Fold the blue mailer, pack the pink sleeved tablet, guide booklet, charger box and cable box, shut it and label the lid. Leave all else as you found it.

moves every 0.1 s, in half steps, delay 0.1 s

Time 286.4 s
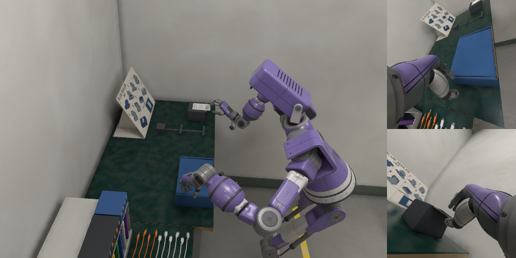C535 R541803733426539555469408523029t515525624i521569625m504569625r487570622e620745695 L508787529499600500553500415031t516476624i521430626m504430625r488429622e576757464

R480502515
R490502508
hold
hold
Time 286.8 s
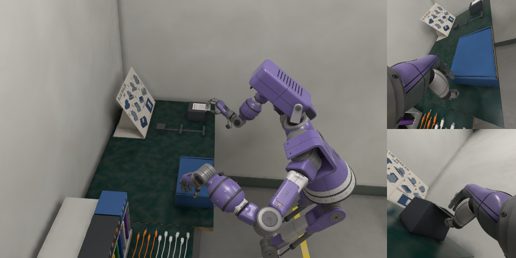C535 R536804736426539555469408523029t515525624i521569625m504569625r487570622e617747694 L508787529499600500553500415031t516476624i521430626m504430625r488429622e576757464

hold
hold
hold
R503500501
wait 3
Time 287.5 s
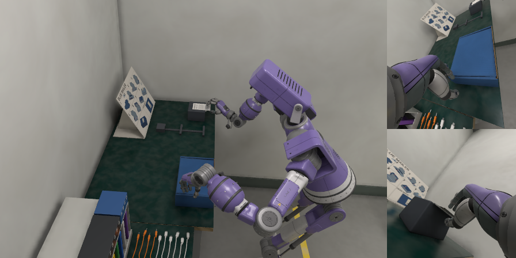C535 R537804736426539555469408523029t515525624i521569625m504569625r487570622e618747694 L508787529500600500553500415031t516476624i521430626m504430625r488429622e576757464

Rt500506500i500496500m500496500r500495500
hold
Rt500506500i500496500m500495500r500495500
Rt500504500i500496500m500495500r500495500
Rt500504500i500496500m500495500r500495500
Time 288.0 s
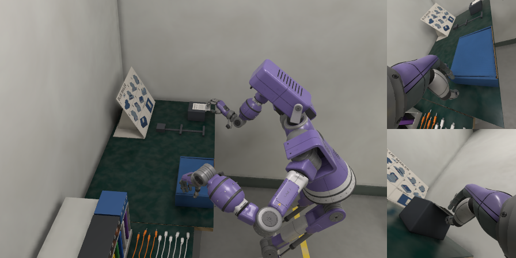C535 R537804736426539555469408523018t515531624i521565625m504564625r487564622e618747694 L508787529499600500553500415031t516476624i521430626m504430625r488429622e576757464

Rt500504500i500496500m500495500r500495500
Rt500504500i500496500m500495500r500495500
Rt500505500i500496500m500495500r500495500
Rt500505500i500496500m500495500r500495500
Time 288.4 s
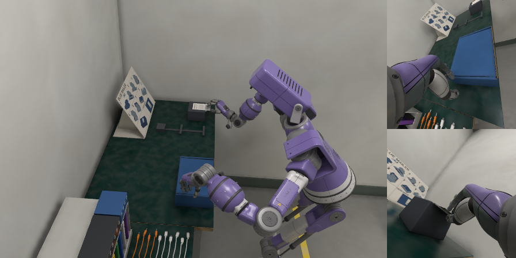C535 R537804736426539555469408523009t515535625i521560625m504559625r487559622e618747694 L508787529499600500553500415031t516476624i521430626m504430625r488429622e576757464

Rt500505500i500495500m500495500r500495500
Rt500505500i500495500m500497500r500496500
Rt500502500i500495500m500500499r500497500
Rt500503499i500499500m500498499r500497500
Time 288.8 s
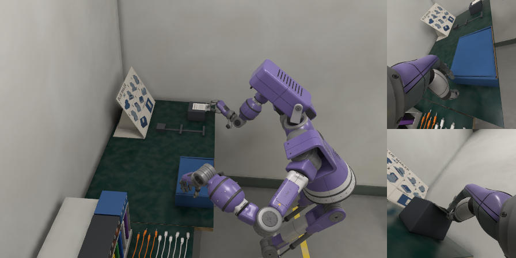C535 R537804736426539555469408523000t515540625i521555626m504555626r487552622e618747694 L508787529499600500553500415031t516476624i521430626m504430625r488429622e576757464

Rt501509497i500497498m500496498r500497500
Rt501514495i499494497m500495498r501498499
Rt502516494i499492497m500495498r501497499
Rr501496498
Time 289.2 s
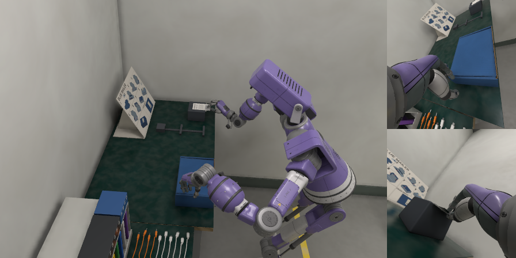C535 R537804736426538555469408523000t515541625i521554625m504554625r487551622e618747694 L508787529499600500553500415031t516476624i521430626m504430625r488429622e576757464

Rt501515494r500496498
hold
Ri500494497r501496498
hold
R501494502
R504482501
R508464499
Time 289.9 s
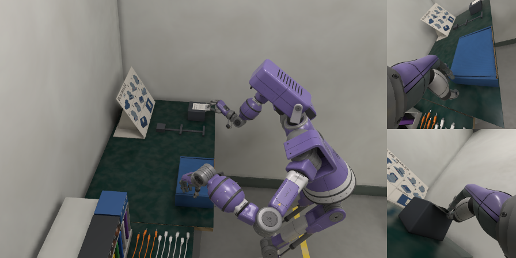C535 R537804736426538555469408522000t515542624i521554625m504554625r487551622e618747694 L508787529500600500553500415031t516476624i521430626m504430625r488429622e576757464

R513448496
R522430484t501512495i499493497r499500500
R537420467
R536428444
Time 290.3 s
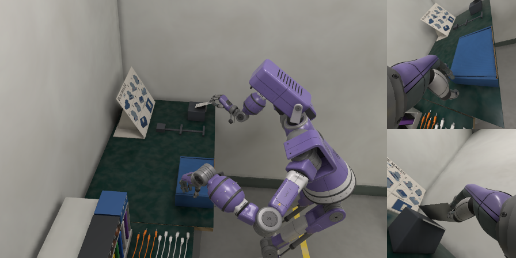C535 R540793735426539555469408523000t515543624i521554625m504553625r488547620e625738696 L508787529500600500553500415031t516476624i521430626m504430625r488429622e576757464

R521444417504498501500
R498470399509498501500
R486486387511498503500
R477496381511498503500
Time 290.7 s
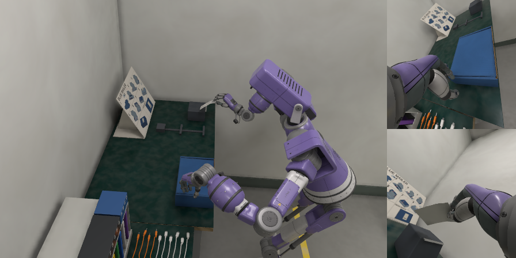C535 R544781716426537556469407519000t515543623i520554625m504553625r487548621e634729696 L508787529500600500553500415031t516476624i521430626m504430625r488429622e576757464

R475498380511498503500
R476498377511496503500
R477498381513496500500
R477498379513498500500e433552489
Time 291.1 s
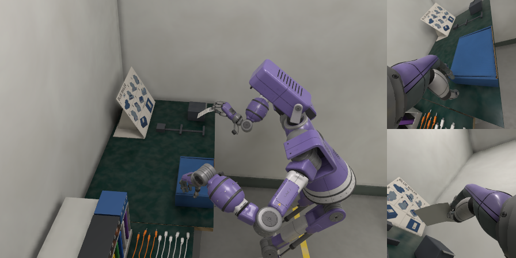C535 R539780691425531558470405511000t515543623i520554625m504553625r487548621e626737696 L508787529500600500553500415031t516476624i521430626m504430625r488429622e576757464

R476498377511498503500
R475494380511498503500
R477498381511498501500
R476498377513496500500e441582456
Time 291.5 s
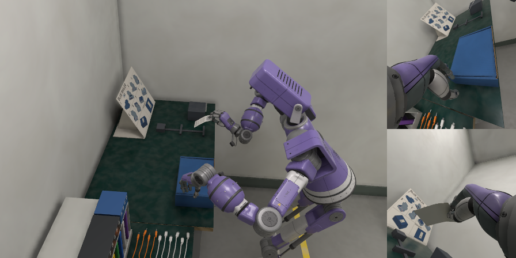C535 R535779668424526559470405504000t515543623i520554625m504553625r487548621e611749693 L508787529500600500553500415031t516476624i521430626m504430625r488429622e576757464

R475498380513496502500e459596446
R477500381511498501500e470604436
R477502381t500511496m500495498r501499500e478608421
R475506380503498501500e488610407
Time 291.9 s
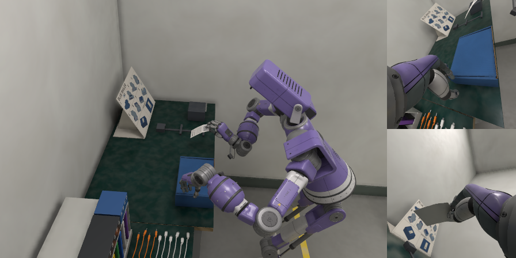C535 R529779639423521560470405495000t515543623i520554625m504553625r487548621e601768681 L508787529500600500553500415031t516476624i521430626m504430625r488429622e576757464

R475510382503498501500e499604395
R475512382e494590386
R477512381e487570384
R475510380e483556379
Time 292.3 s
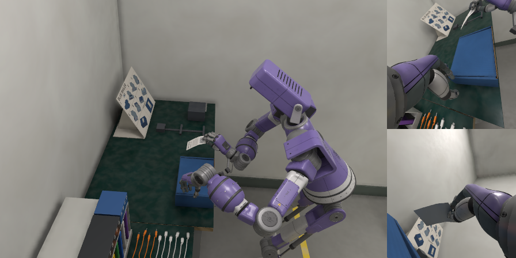C535 R525780617423520561471405494000t515543624i520554625m503553625r488547621e599790660 L508787529499600500553500415031t516476624i521430626m504430625r488429622e576757464

R475510382e478536383
R477512386e470520390
R477510394e470508398
R483508417e478502421
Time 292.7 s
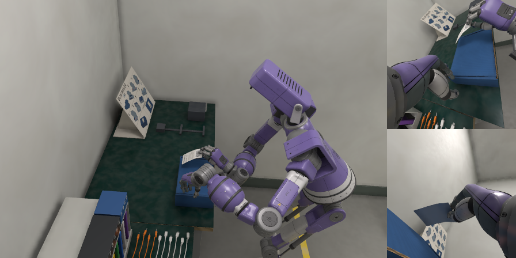C535 R519783589423519561471405493000t515543624i520554625m503553625r488547621e594799634 L508787529499600500553500415031t516476624i521430626m504430625r488429622e576757464

R490504444
R494502470
hold
hold
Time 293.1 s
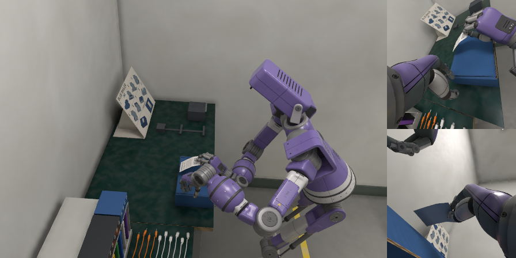C535 R517784579423519560471405493000t515543624i520554625m503553625r488547621e591799622 L508787529499600500553500415031t516476624i521430626m504430625r488429622e576757464

R500500500
hold
R500506500 L500500506500506500500
R503518501 L497502516500516500500
R506528500 L494502527500524500500
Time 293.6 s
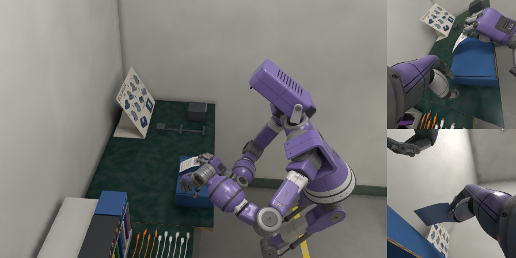C535 R517784579422520560471405493000t515543624i520554625m503553625r488547621e591799622 L508787529499600500552500414031t516476624i521430626m504430625r488429622e576757465

R513536500 L494500534500530500500
R516536499 L495498535500534500500
R516530499 L493500536500536500500
R512518498 L492500539500536500500
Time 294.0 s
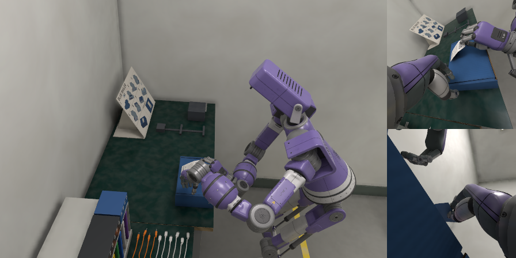C535 R519791579422519560471405493000t515543624i520554625m503553625r488547621e594800621 L507787536500600500533500406031t516476624i521430626m504430625r488429622e570758470

R506508500e498500501 L494500538500536500500
Rt500511496m501495497 L495500535500534500500
L495500529500528500500
L496502520500520500500
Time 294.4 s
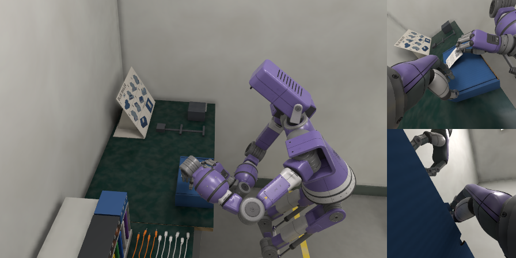C535 R521793579422519560471405493000t515543624i520554625m504553625r488547621e594801621 L506787543500600500507500400031t516476624i521430626m504430625r488429622e562759479

L497500509
L499500503500502500500
hold
hold
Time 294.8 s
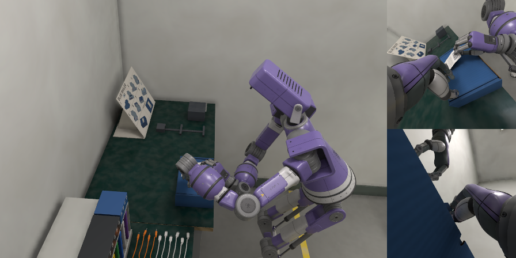C535 R521793579422520560471405493000t515543624i520554625m504553625r488547621e594801621 L505787546500600500498500400031t516476624i521430626m504430625r488429622e560758483

L501502515
L500504532
L500506557
L499508578
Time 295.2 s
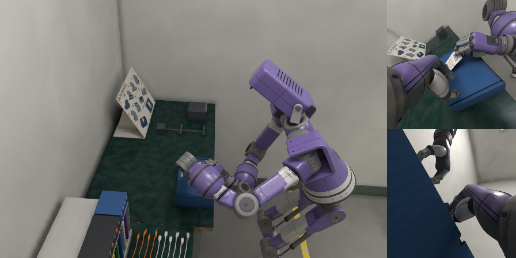C535 R521793579422520560471405493000t515543624i520554625m504553625r488547621e594801621 L505788551500600500498500400031t516476624i521430626m504430625r488429622e559759484

L500510589
L501514592e475502557
L504524587
L506534582
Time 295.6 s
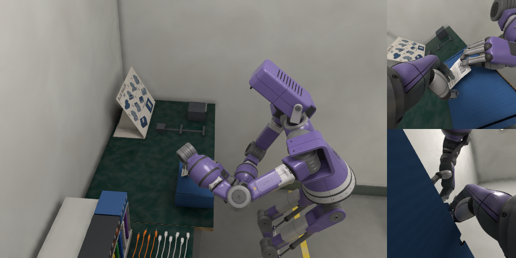C535 R521793579422520560471405493000t515543624i520554625m504553625r488547621e594801621 L505790569500600500498500400031t516476624i521430626m504430625r488429622e554760495

L506540557
L509540535
L508536512
L508528504
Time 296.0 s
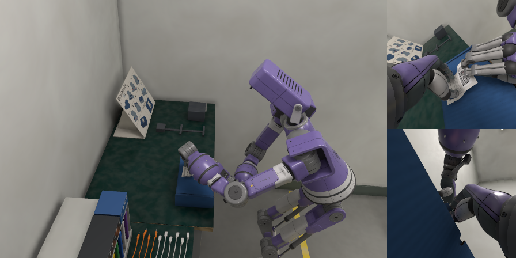C535 R521793579422520560471405493000t515543624i520554625m504553625r488547621e594801621 L507797580500600500498500400031t516476624i521430626m504430625r488429622e553763504

L504516499
L502508499
hold
Lt499500500
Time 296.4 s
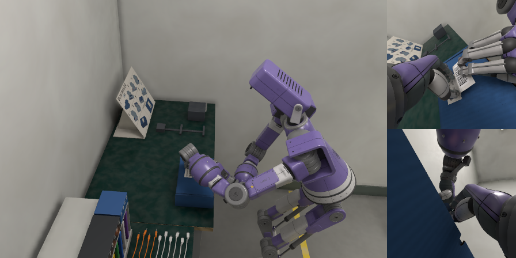C535 R521793578422520560471405493000t515543624i520554624m504553625r488547621e594801621 L508800580500600501498501400031t516477624i521430626m504430625r488429622e554765504

Rt499508497i500494498m500496498 Lt499499500
Rt500503499i500498499m500499499
Rt500499500i500501500m500501500r500501500
Rt500499500m500501500r500502500
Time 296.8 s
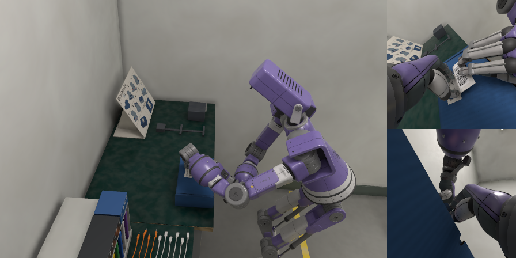C535 R521793578422520560471405493000t515543624i521554625m504553625r488547621e594801621 L508800580500600501498501400031t515477624i521430626m504430625r488429622e554765504

Rt500498500i500502500m500502500r500503500 Li500500499
Rt500497500i500503500m500503500r500503500
Rt500492500i500506500m500506500r500507500
Rt500484500i500512500m500511500r500511500 Lt499499501i500500501
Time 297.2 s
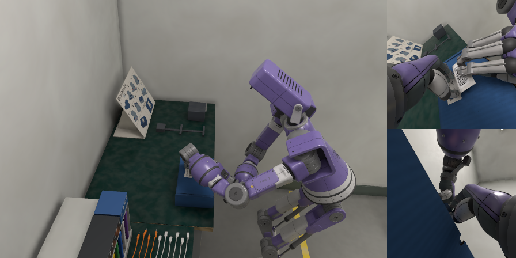C535 R521793579422520560471405493002t515540624i521557625m504556625r488551621e594801621 L508800580500600500498500400031t515477624i521430625m504430625r488429622e554765504

Rt500482500i500510501m500510500r500516501 Lt500497500
Rt499484500i500506501r500511501 Lt500492499i500503500m500502500
Rt499489500r500507501 Lt500491498i500505499
Rt498494500 Lt500494499i500504499
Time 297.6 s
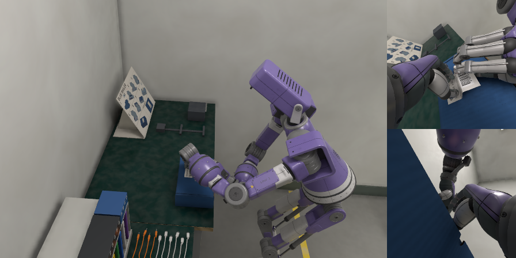C535 R521793578422520560471405493031t516522624i521568625m504567625r488566621e594801621 L508800580500600500498500400027t515473624i521430625m504431625r488429622e554765504

Rt498498500 L501506497t500500499i500502500m500499500
Rt498500500 Lt500507501i500498500m500497500
Rt498502501 Lt500508502m500497501
Rt499504501 Lt500506501m500497501
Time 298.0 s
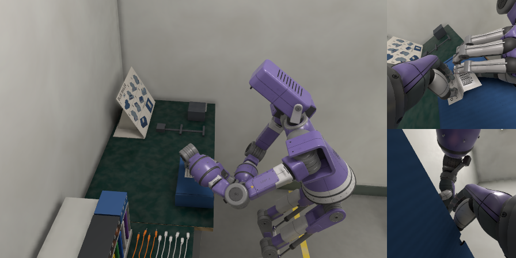C535 R521793579422520560471405493034t515519624i521568626m504567625r488568622e594801621 L508801580500600501498501400026t515472623i521431625m504431625r488429622e554765504

Rt499505501
Rt499504500 Lt499506501
Rt499504500 Lt499506501
hold
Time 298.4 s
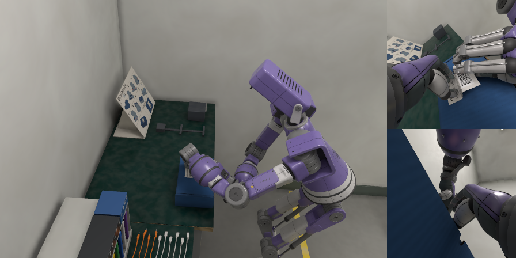C535 R521793579422520560471405493029t514524625i521568626m504567625r488568622e594801621 L508800580500600501498501400029t515474624i521430625m504430625r488429622e554765504

R500500500t500502500 Lt499506501m501498501
R508498499 Li501500501
R521496499 Lt499506501
R537494503
